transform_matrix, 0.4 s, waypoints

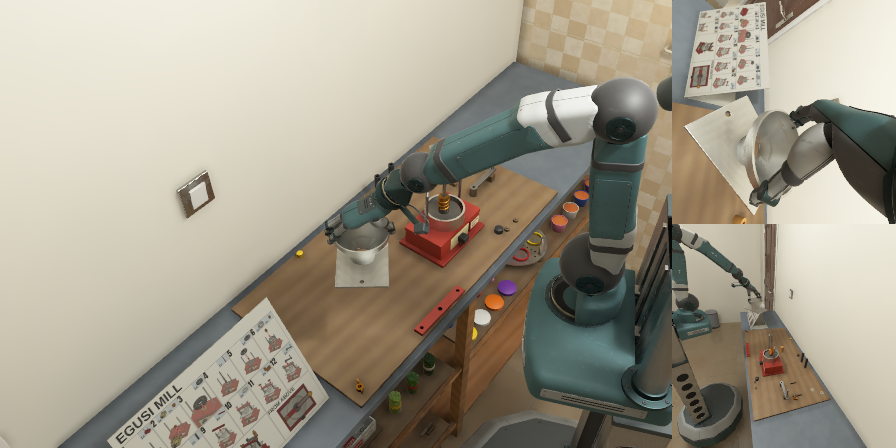R 512 -16 377, 13 -32 -94, 92 39 0, 96, tips 17 -16 121, 22 112 121, 4 110 124. Base. Camera 198 888 1378, 27 -65 -71, -95 -30 -8
matrix: -0.369 0.920 0.134 0.512 0.863 0.393 -0.317 -0.016 -0.344 -0.002 -0.939 0.377; gripper: 0.096; thumb: 0.017 -0.016 0.121; index: 0.022 0.112 0.121; middle: 0.004 0.110 0.124
base: 0.000 0.000 0.000

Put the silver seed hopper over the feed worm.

matrix: -0.370 0.919 0.134 0.512 0.863 0.393 -0.317 -0.017 -0.344 -0.001 -0.939 0.377; thumb: 0.015 -0.003 0.123; index: 0.021 0.102 0.124; middle: 0.005 0.097 0.126
base: 0.000 0.000 -0.229
